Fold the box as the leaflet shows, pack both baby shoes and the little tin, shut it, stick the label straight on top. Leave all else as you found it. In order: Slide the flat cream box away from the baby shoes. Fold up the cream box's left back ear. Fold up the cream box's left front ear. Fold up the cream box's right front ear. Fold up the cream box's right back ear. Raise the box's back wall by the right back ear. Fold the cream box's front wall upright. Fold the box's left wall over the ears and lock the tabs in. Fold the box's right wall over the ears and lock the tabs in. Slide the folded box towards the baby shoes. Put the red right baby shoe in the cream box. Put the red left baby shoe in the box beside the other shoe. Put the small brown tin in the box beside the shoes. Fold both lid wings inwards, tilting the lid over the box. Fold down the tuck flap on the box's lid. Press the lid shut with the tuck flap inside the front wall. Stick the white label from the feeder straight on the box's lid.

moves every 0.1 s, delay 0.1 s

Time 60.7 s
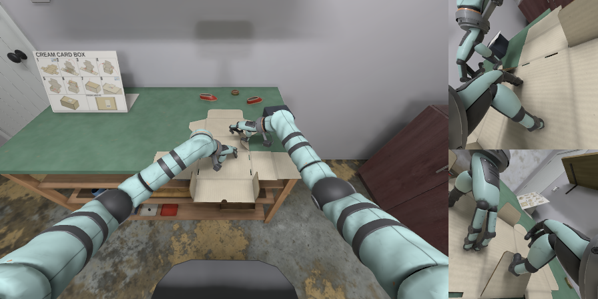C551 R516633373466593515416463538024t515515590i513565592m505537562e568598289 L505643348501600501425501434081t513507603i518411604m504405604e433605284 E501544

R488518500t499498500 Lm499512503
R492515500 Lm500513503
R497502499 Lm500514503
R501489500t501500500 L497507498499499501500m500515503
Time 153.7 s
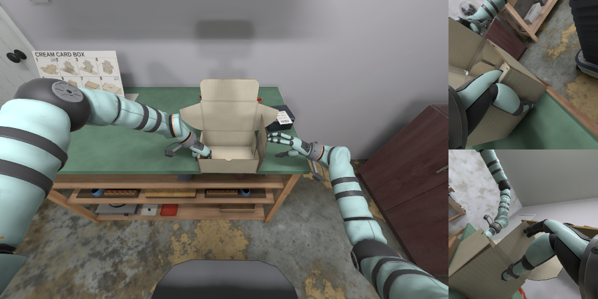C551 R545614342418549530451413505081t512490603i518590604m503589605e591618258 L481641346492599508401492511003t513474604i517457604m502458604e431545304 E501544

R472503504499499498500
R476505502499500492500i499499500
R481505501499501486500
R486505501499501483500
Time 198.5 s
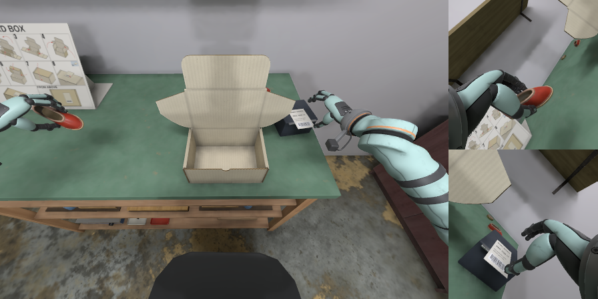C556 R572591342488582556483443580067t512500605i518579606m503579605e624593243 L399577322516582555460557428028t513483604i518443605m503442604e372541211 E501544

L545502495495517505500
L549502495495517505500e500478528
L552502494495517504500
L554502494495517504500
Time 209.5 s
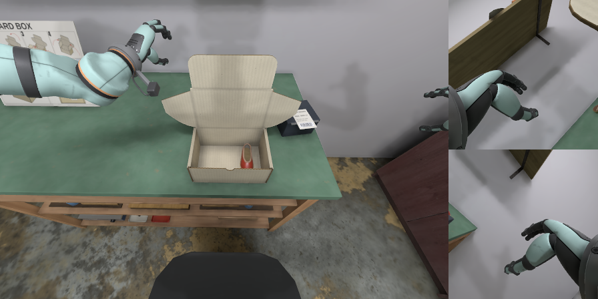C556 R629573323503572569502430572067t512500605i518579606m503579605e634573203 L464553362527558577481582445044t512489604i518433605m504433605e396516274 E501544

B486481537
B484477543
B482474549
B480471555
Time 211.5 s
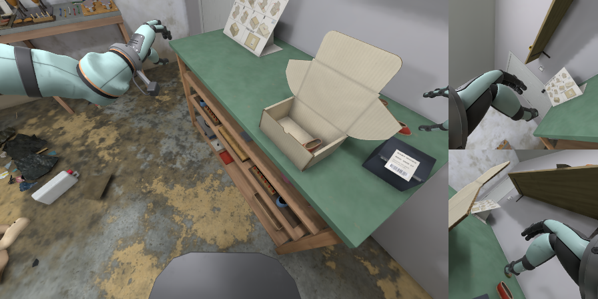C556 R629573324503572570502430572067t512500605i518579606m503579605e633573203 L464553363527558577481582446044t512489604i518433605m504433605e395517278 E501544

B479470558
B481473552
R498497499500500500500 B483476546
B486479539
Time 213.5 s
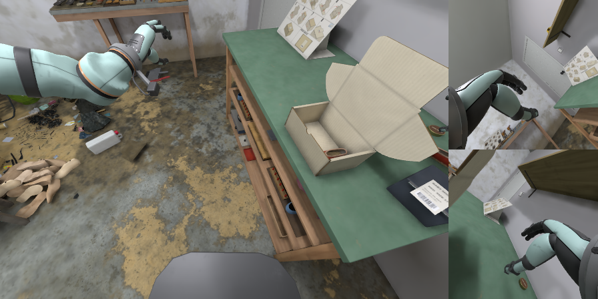C556 R643574322509583555528445578067t512500605i518579606m503579605e636569207 L464553363527558577481582446044t512489604i518433605m504433605e395517273 E501544

R527505497490515505500
R527508497490515505500
R527510497491515506500
R527512497491515506500
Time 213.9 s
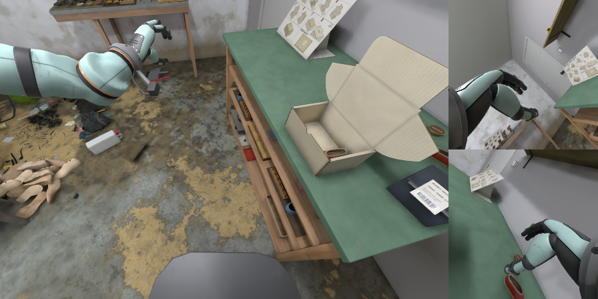C556 R656578321512591539550460577067t512500605i518579606m503579605e638562211 L464553363527558577481582446044t512489604i518433605m504433605e395517274 E501544

R527514497490514506500
R527516497490514506500
R527519497490514505500
R528521497490515505500
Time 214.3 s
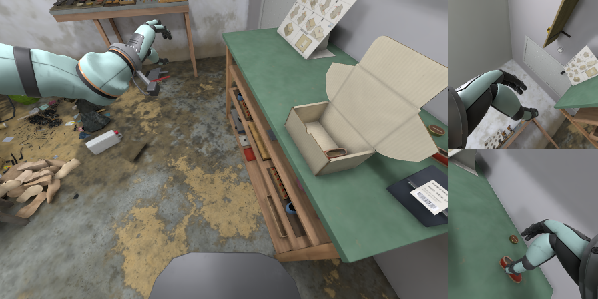C556 R668586319509597523569477569067t512500605i518579606m503579605e638555218 L464553363527558577481582446044t512489604i518433605m504433605e395517274 E501544

R528523497491515506500
R528525496491514506500
R527526496491514505500
R520522498493511504500
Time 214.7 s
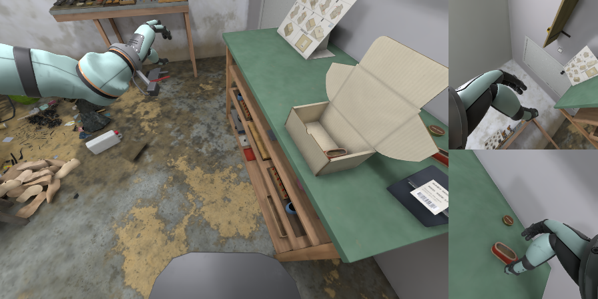C556 R681598317503600507584494553067t512500605i518579606m503579605e638551229 L464553362527558577481582445044t512489604i518433605m504433605e395516273 E501544

R512515499495507502500
R505507499497503501500
R500501499499501500500
hold
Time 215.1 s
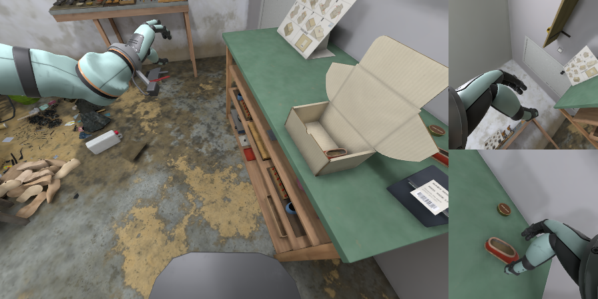C556 R686604317500600500589500545067t512500605i518579606m503579605e636559237 L464553362527558577481582446044t512489604i518433605m504433605e395516273 E501544

hold
R500500499500496500500
R501504500500493500500
R501507501500489500500
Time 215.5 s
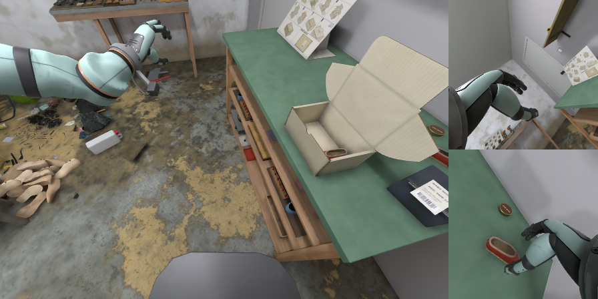C556 R687605317500600500587500549067t512500605i518579606m503579605e636559237 L464553362527558577481582446044t512489604i518433605m504433605e395517273 E501544

R501509501501487500500
R501512500501487500500
R501515500500489499500
R500516500500493499500
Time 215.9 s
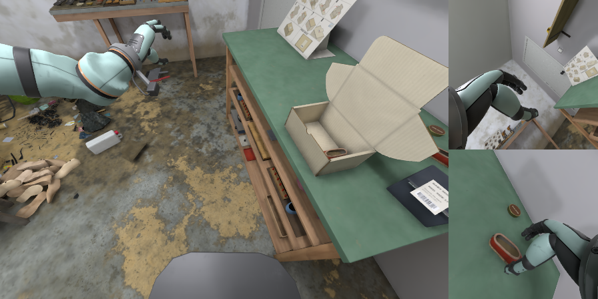C556 R688611318500600500577500564067t512500605i518579606m503579605e636562236 L464553362527558577481582446044t512489604i518433605m504433605e395517273 E501544

R499515500
R499513499
R499510498
R498505498
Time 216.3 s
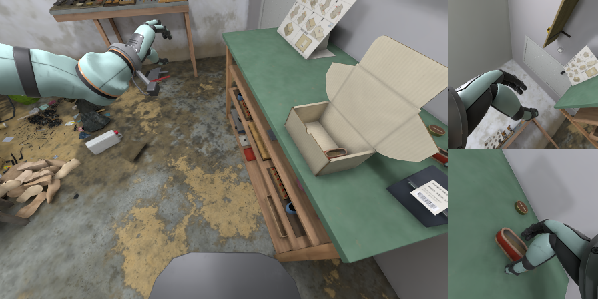C556 R688618318500600500574500567067t512500605i518579606m503579605e635567237 L464553362527558577481582445044t512489604i518433605m504433605e395517273 E501544

hold
R499498499
hold
Rt500501500i500498500m500497500
Rt500503500i500496500m500495500
hold
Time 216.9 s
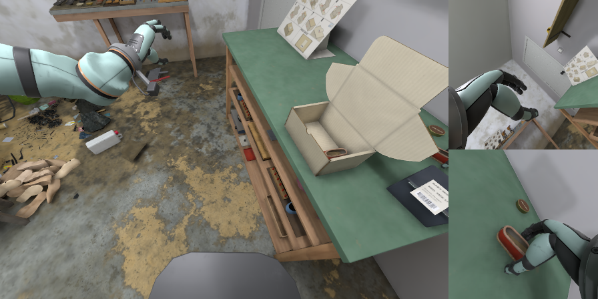C556 R688619318500600500574500567066t512500605i518579606m503578605e635568237 L464553362527558577481582446044t512489604i518433605m504433605e395516273 E501544

Rt500503500i500496500m500495500
Rt500503500i500496500m500495500
Rt500503500i500496500m500495500
Rt500503500i500496500m500495500
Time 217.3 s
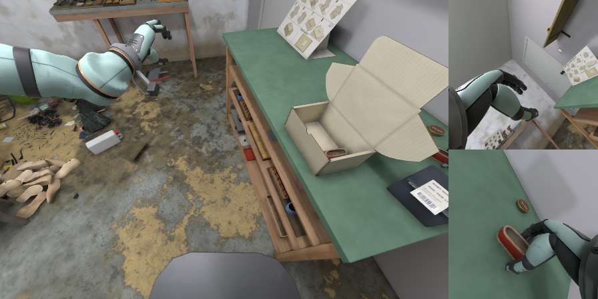C556 R688619318500600500574500567057t513503605i518574606m503572605e635568237 L464553362527558577481582446044t512489604i518433605m504433605e395516273 E501544

Rt500503500i500496500m500495500
Rt500503500i500496500m500495500
Rt500503500i500495500m500495500
Rt500503500i500495500m500494500
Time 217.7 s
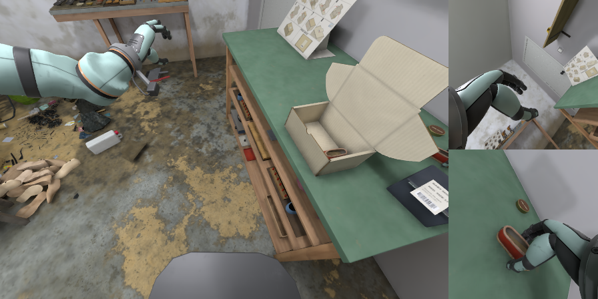C556 R688619318500600500574500567048t513507605i518569606m503566606e635568237 L464553362527558577481582446044t512489604i518433605m504433605e395516273 E501544

Rt500504500i500495500m500495500
Ri500494500m500494500
Rt500504500i500494500m500494500
Rt500505500i500494500m500494500
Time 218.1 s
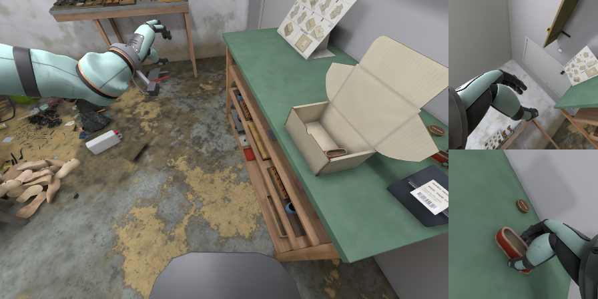C556 R688619318500600500574500567038t513510605i518563606m504560606e635568237 L464553362527558577481582446044t512489604i518433605m504433605e395516273 E501544

Rt500505500i500494500m500494500
Rt500500499i500494500m500499500
Ri500494500m500500499
Rt500505499i500498499m500497498
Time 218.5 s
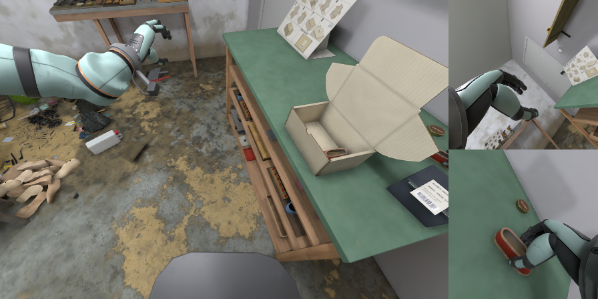C556 R688619318500600500574500567032t513512605i518556606m503556606e635568237 L464553362527558577481582446044t512489604i518433605m504433605e395517273 E501544

Rt501511499i500497498m500495498
Rt501516499i500495498m500494499
Rt501514498i500494498m500495499
hold
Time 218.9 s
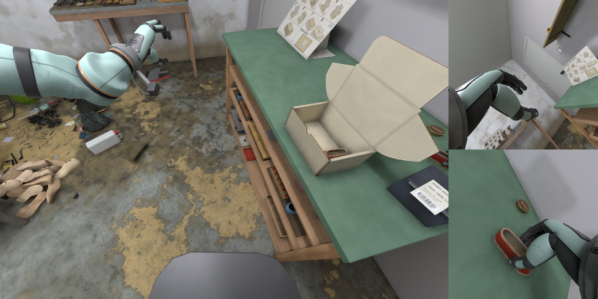C556 R688619318500600500574500567029t513513604i518555605m503554605e635568237 L464553362527558577481582446044t512489604i518433605m504433605e395516273 E501544

Ri499493498
Rt500511498m500494498
hold
hold
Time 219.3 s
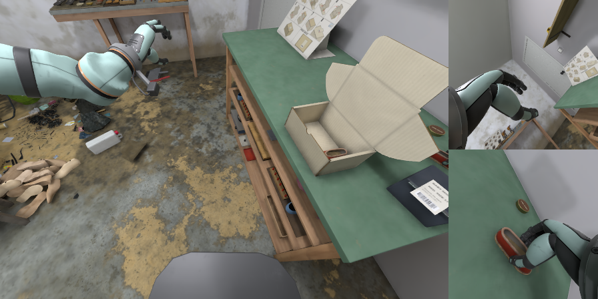C556 R688619318500600500574500567027t513515604i517555605m503554606e635568237 L464553362527558577481582446044t512489604i518433605m504433605e395516273 E501544

R499492499 L494503496499499500500
R499486499 L488508493
R498479498 L480513490498498501500
R498472498 L474519487496496501500e483512488
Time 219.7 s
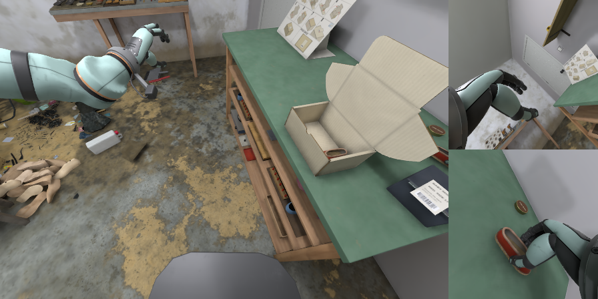C556 R688617318500600500574500567026t513515604i517554605m503553605e635566237 L462555361526559577481581445044t512489604i518433605m504433605e393517272 E501544

R499468498 L469524484495496501500
R499468499 L467526483495496501500
R499475499 L467527482495495501500
R499483499 L468527483495495501500
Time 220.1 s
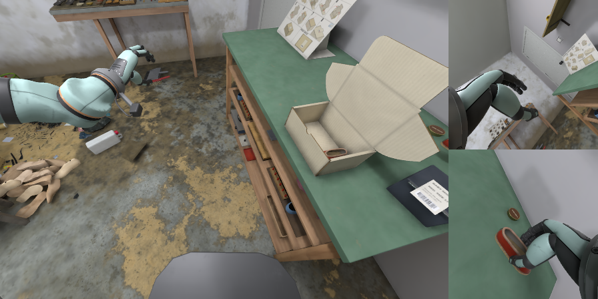C556 R688604318500600500574500567026t513515604i517554605m503553605e637560236 L449566355521564574483577438044t512489604i518433605m504433605e385523265 E501544

R499491499 L470524484496496501500
L473521486496497501500
L479516489497497501500
Rt499510499 L486510492498498501500
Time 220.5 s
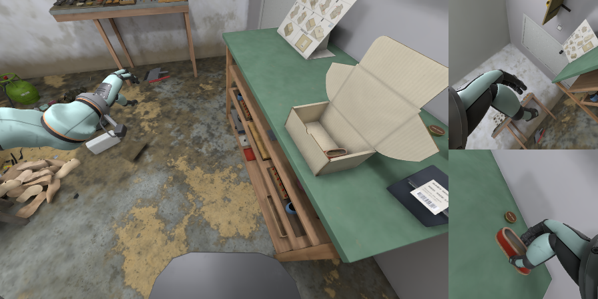C556 R688600318500600500574500567026t513515604i517554605m503553605e637558236 L436578348515569571486572432044t512489604i518433605m504433605e379527257 E501544

R500498499 L493505496
hold
hold
L499498499
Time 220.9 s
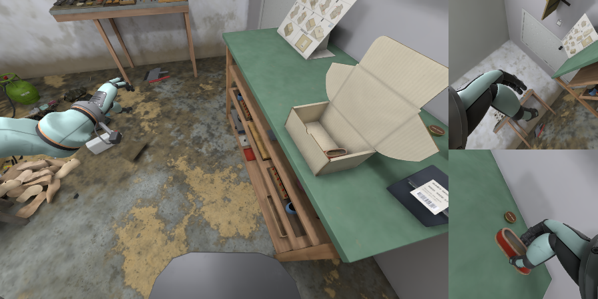C556 R688600318500600500574500567026t512515605i517554605m503553605e637558236 L432581346513570570487571431044t512489604i518433605m504433605e378528255 E501544

Rt500511498i500495499m501495498
B501502496
B504505489
R498497499 B508509481
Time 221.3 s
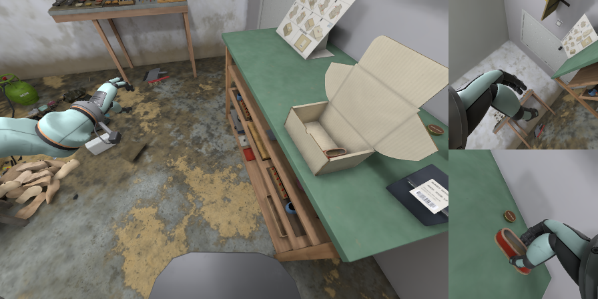C556 R688601318500600500574500567026t512515605i517554605m504553605e636558237 L432581346513570570486571431044t512489604i518433605m504433605e377528254 E501544

B511513474
R498498500500500500500 B514517467
B517520459
B519523452
